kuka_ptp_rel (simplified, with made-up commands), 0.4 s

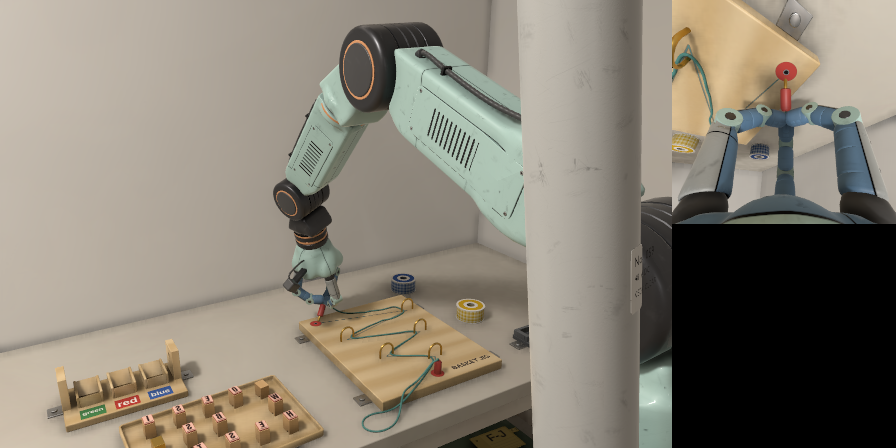R joints 13 53 76 -22 38 17, 595 -215 47, 9 -29 -95, 97 -21 15, 0, tips 0 -5 133, 9 5 132, -4 5 134. Torso joints 285. Base. Camera -174 483 548, 69 -65 -31, -69 -72 -2

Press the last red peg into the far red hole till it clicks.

PTP_REL {A1 -0.29, A2 -0.43, A3 0.58, A4 -0.16, A5 -0.05, A6 0.42}
